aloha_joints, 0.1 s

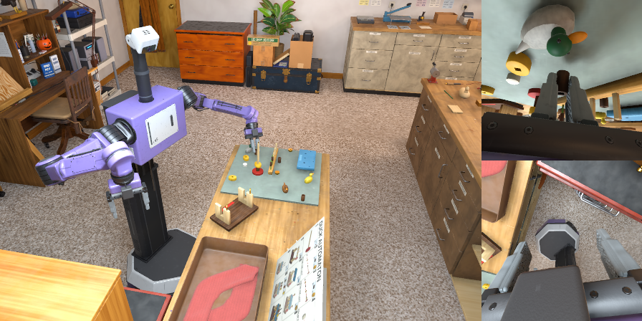R joints 145 85 59 99 -22 -147 109, 418 -481 333, 0 0 -100, -57 -82 0, 94. L joints 133 130 40 115 -70 -76 -32, 382 439 51, 43 -40 -81, 69 73 0, 17. Torso joints 801. Base. Camera 1206 -1054 1130, -44 70 -56, 85 52 -1
[2.324, 2.274, 0.691, 2.006, -1.228, -1.332, -0.552, 0.18, 2.524, 1.477, 1.029, 1.729, -0.383, -2.565, 1.899, 1.00, 0.801, 0.000, 0.000, 0.000]

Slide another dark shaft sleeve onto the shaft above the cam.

[2.307, 2.218, 0.767, 2.100, -1.203, -1.370, -0.391, 0.00, 2.524, 1.476, 1.029, 1.726, -0.382, -2.566, 1.899, 1.00, 0.800, 0.000, 0.000, 0.000]
